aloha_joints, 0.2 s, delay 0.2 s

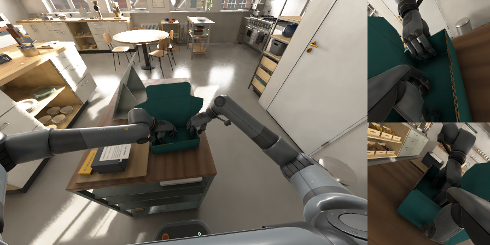R joints 33 42 -29 99 91 -78 -54, 534 -105 889, -2 14 -99, -7 99 14, 5, tips 17 35 122, 24 56 124, 6 57 124, -14 61 121. L joints 64 61 -83 117 61 -37 22, 524 43 878, 0 0 -100, -54 84 0, 43, tips 16 -17 123, 26 -78 124, 6 -75 124, -15 -77 121. Torso joints 655. Base. Camera 126 -7 1411, 69 -6 -72, -9 -100 0
[1.120, 1.068, -1.449, 2.039, 1.064, -0.640, 0.379, 0.45, 0.016, -0.017, 0.123, 0.026, -0.078, 0.124, 0.006, -0.075, 0.124, -0.015, -0.077, 0.121, 0.572, 0.735, -0.503, 1.728, 1.583, -1.369, -0.951, 0.06, 0.017, 0.035, 0.122, 0.024, 0.056, 0.124, 0.006, 0.057, 0.124, -0.014, 0.061, 0.121, 0.655, 0.000, 0.000, 0.000]

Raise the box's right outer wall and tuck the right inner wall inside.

[1.101, 1.056, -1.461, 2.022, 1.046, -0.627, 0.378, 0.29, 0.017, -0.022, 0.123, 0.026, -0.075, 0.124, 0.006, -0.076, 0.124, -0.015, -0.078, 0.121, 0.588, 0.726, -0.546, 1.717, 1.532, -1.366, -0.932, 0.00, 0.017, 0.040, 0.122, 0.024, 0.052, 0.123, 0.006, 0.055, 0.124, -0.014, 0.061, 0.121, 0.654, 0.000, 0.000, 0.000]
